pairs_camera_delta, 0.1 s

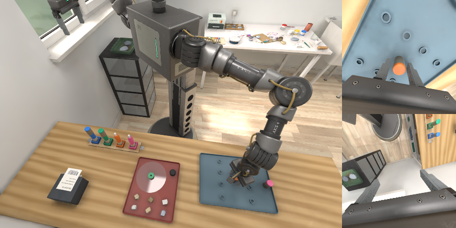R -462 -419 729, -4 58 82, -23 79 -57, 110. L 325 326 773, 2 63 78, -32 -73 60, 44. Base. Camera 1646, -2 -63 -78

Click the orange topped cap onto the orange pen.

R: position x=+0 y=+0 z=+0 | L: position x=+0 y=+0 z=+1 grip=-37 | base forward=+0 left=+0 turn_left=+0.0
